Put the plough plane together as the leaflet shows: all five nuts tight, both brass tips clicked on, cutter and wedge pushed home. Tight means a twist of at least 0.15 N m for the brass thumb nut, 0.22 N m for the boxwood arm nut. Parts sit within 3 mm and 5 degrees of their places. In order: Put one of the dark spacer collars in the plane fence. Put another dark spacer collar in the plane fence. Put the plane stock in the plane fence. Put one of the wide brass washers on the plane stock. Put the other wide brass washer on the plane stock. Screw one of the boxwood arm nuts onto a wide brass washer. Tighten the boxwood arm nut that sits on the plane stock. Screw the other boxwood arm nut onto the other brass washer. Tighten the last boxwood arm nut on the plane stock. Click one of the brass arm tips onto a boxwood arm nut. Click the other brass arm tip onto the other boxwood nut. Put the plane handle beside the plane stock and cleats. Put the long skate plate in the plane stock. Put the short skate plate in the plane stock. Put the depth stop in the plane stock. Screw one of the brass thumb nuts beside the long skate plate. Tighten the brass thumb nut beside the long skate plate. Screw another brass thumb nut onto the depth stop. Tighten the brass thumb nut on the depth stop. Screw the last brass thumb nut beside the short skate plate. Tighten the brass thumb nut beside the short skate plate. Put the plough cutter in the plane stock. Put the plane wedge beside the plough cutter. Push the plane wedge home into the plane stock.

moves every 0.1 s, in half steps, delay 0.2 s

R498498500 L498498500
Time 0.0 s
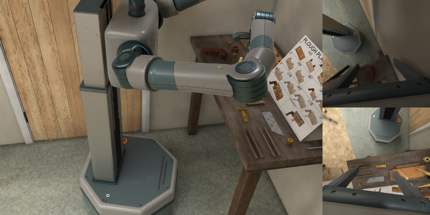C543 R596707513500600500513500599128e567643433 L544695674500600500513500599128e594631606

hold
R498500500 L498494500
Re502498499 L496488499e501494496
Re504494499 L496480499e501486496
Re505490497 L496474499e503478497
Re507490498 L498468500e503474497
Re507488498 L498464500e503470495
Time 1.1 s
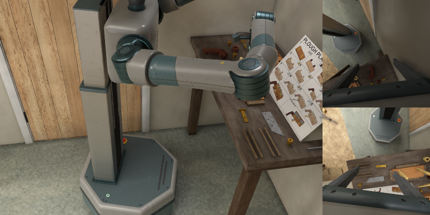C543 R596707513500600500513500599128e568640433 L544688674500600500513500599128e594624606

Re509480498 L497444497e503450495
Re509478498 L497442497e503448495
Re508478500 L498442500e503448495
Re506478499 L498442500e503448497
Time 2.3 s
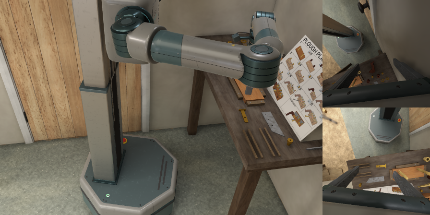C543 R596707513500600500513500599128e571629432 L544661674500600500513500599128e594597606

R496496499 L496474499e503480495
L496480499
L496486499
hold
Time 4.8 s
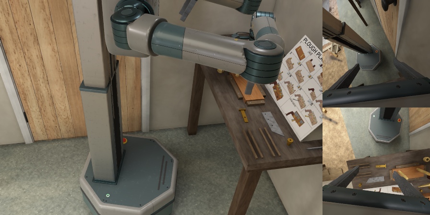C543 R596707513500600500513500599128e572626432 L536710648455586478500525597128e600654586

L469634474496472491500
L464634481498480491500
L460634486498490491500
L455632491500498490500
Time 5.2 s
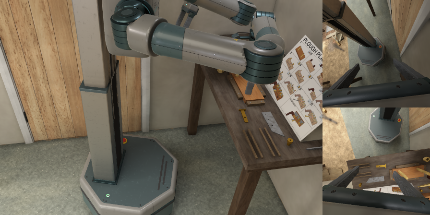C543 R596706513500600500513500599128e572626432 L532733643463587468482528594128e597670591

L451630498502502490500
L448630502502506490500
L447630508502506490500
L445630507502506490500
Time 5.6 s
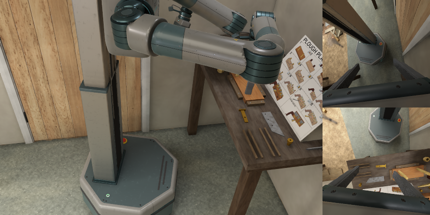C543 R596706513500600500513500599128e572626432 L525755641469588465480529593128e590686593

L444630509502506490500
L444630509502506490500
L444628509502506490500
L444628509502506490500e413588495
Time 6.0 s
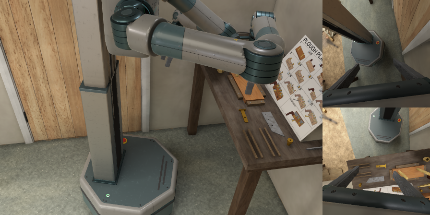C543 R596706513500600500513500599128e572626432 L517777643472590467485530594128e581701596

L442628509502506490500e405586491
L439628506502506490500e404580495
L434624502504506491500e409570500
L427620497504506491500e396572489
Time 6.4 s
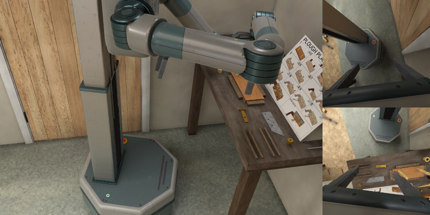C543 R596706513500600500513500599128e572626432 L507799644475592468490530595128e567715597

L418612490503506495500e393566484
L407604484502506500500e399556486
L398594479502506509500e410544490
L389588473503506513500
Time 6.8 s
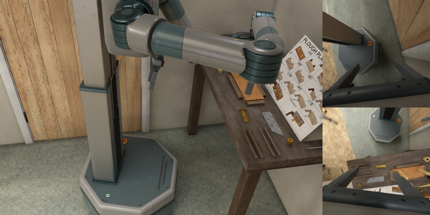C543 R596706513500600500513500599128e572626432 L496820644478593470494529595128e550727596

L382578467502506517500
L378570462502504517500
L376564461502506519500
L374560459502506519500
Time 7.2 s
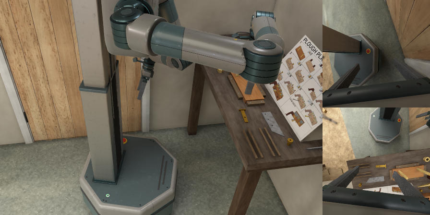C543 R596706513500600500513500599128e572626433 L478836640471591471496529596128e535734595

L374560459502506519500e406522481
L373558457502506519500e394522480
L373558457502506519500e394518488
L375558457502506517500
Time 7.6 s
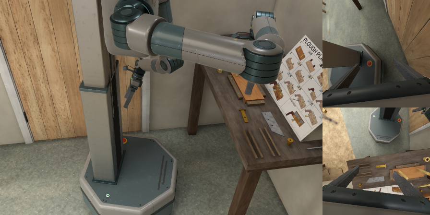C543 R596706513500600500513500599128e572626433 L457846634461588473496528596128e521739594

L375560457502506517500
L376558459502506517500e390508520
L382554461500504516500e388504530
L392548463501504515500
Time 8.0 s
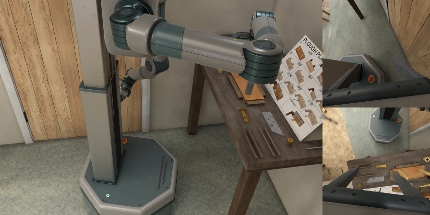C543 R596706513500600500513500599128e572626433 L436857627450583475496527596128e504741594

L416538471502504511500
L445526482501502506500
L469514490
L486506497500500502500
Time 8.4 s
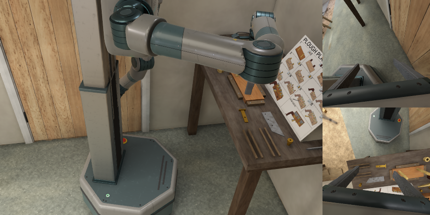C543 R596706513500600500513500599128e572626433 L418865621442578477496526597128e486742601

hold
hold
hold
hold
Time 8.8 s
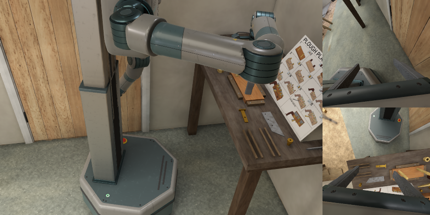C543 R596706513500600500513500599128e572626433 L414867620441577477496526597128e482741604

B500501502
B501503509
B501506520
B502509531
B503512540
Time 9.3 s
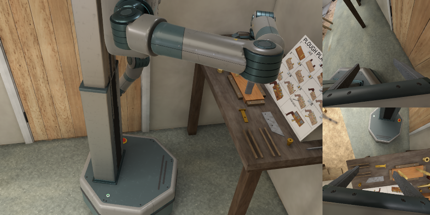C543 R597706514500600500512500599128e573626434 L413867619441577476495525597128e482741605

B503514549
B503517557
B504519564
B504521570
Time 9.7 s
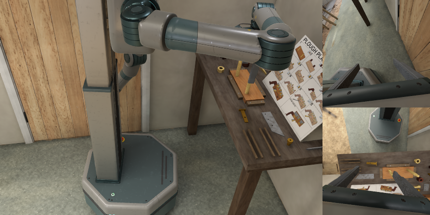C543 R602707534500600500501500600128e588626452 L407867617444577470484526595128e477741610

B504522575
B504523578
B505524579
B504524580
